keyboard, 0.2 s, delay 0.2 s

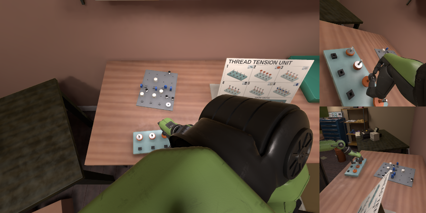R 28 720 231, 0 100 0, -57 0 82, 12, tips 17 27 107, 18 65 108, 6 44 64, -10 42 57. Base. Head -40 62. Camera 785, 0 88 47, 100 0 0

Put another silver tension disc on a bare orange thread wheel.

> f13 x12
